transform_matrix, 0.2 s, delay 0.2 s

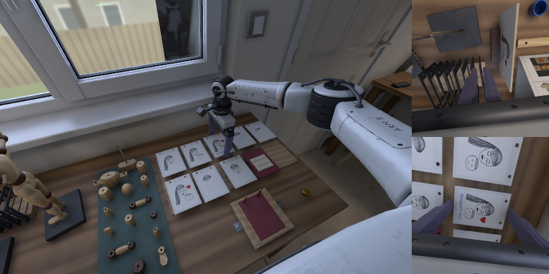R 591 -276 38, 0 0 -100, 100 2 0, 128. L 533 548 112, 10 1 -100, -9 100 0, 14. Base. Camera 145 -32 571, 66 -27 -70, -38 -92 0
right matrix: -0.024 1.000 0.003 0.591 1.000 0.024 0.003 -0.276 0.003 0.003 -1.000 0.038; gripper: 0.128
left matrix: -0.991 -0.091 0.097 0.533 -0.090 0.996 0.009 0.548 -0.098 0.000 -0.995 0.112; gripper: 0.014
base: 0.000 0.000 0.000

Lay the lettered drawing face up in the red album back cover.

right matrix: -0.024 1.000 0.005 0.591 1.000 0.024 0.003 -0.276 0.003 0.005 -1.000 0.035; gripper: 0.120
left matrix: -0.991 -0.091 0.098 0.533 -0.090 0.996 0.009 0.548 -0.099 0.000 -0.995 0.098; gripper: 0.000
